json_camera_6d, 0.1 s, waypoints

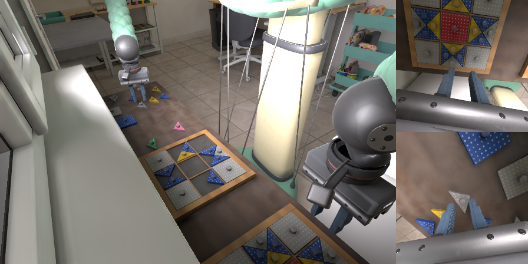R -246 -144 973, 7 79 60, -98 17 -12, 28. L 221 147 396, 7 79 61, -42 -53 73, 28. Base. Camera 502, -7 -79 -60
{"right": {"position": [-0.246, -0.144, 0.973], "rotation": [0.193, 0.584, -0.789, -0.979, 0.169, -0.115], "gripper": 0.028}, "left": {"position": [0.221, 0.147, 0.396], "rotation": [-0.903, 0.306, -0.301, -0.424, -0.529, 0.735], "gripper": 0.028}, "base": [0.000, 0.000, 0.000]}

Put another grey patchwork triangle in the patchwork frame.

{"right": {"position": [-0.246, -0.140, 0.976], "rotation": [0.192, 0.584, -0.789, -0.979, 0.167, -0.114], "gripper": 0.027}, "left": {"position": [0.221, 0.145, 0.397], "rotation": [-0.903, 0.306, -0.301, -0.424, -0.529, 0.735], "gripper": 0.028}, "base": [0.000, 0.000, 0.000]}
